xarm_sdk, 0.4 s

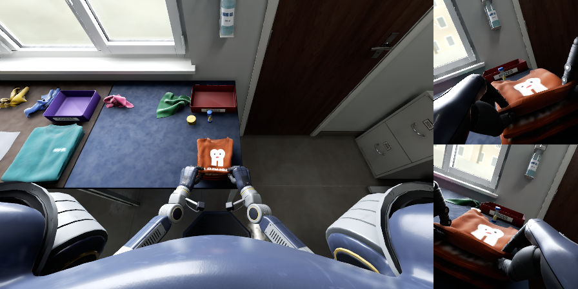R 352 -59 69, 48 39 -78, 85 0 52, 0, tips 16 37 124, 16 54 126, 6 45 63, -10 43 56, -22 42 51. L 353 70 69, 48 -39 -78, -85 0 -53, 0, tips 16 -39 124, 16 -56 126, 7 -45 63, -10 -43 56, -22 -42 51. Base. Head 0 60. Camera 97 0 776, 50 0 -87, 0 -100 0
right.set_servo_cartesian([351.8, -58.7, 68.8, 146.3, -19.4, 102.7])
right.set_gripper_position(0)
right.move_thumb(15.6, 37.4, 124.0)
right.move_index(16.3, 53.5, 126.1)
right.move_middle(6.3, 44.9, 62.9)
right.move_ring(-9.8, 43.1, 55.6)
right.move_little(-22.0, 42.0, 50.9)
left.set_servo_cartesian([352.5, 70.2, 69.1, -146.2, -19.3, -102.5])
left.set_gripper_position(0)
left.move_thumb(16.2, -39.1, 123.7)
left.move_index(16.0, -55.8, 126.2)
left.move_middle(6.7, -44.8, 62.8)
left.move_ring(-9.8, -42.6, 55.8)
left.move_little(-21.8, -41.7, 50.7)
base.move(0.0, 0.0, 0.0)
head.move(0.1, 60.2)

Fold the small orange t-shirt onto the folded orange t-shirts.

right.set_servo_cartesian([352.4, -58.7, 68.6, 145.8, -19.3, 102.4])
right.set_gripper_position(97)
right.move_thumb(15.5, 24.5, 124.1)
right.move_index(15.3, 69.1, 125.0)
right.move_middle(6.3, 42.5, 72.2)
right.move_ring(-9.7, 40.4, 62.8)
right.move_little(-21.0, 39.5, 59.0)
left.set_servo_cartesian([352.0, 70.2, 68.8, -146.7, -19.4, -102.3])
left.set_gripper_position(100)
left.move_thumb(15.1, -24.5, 123.8)
left.move_index(14.9, -69.7, 125.1)
left.move_middle(5.7, -43.7, 72.9)
left.move_ring(-9.7, -40.1, 64.9)
left.move_little(-21.0, -38.7, 59.4)
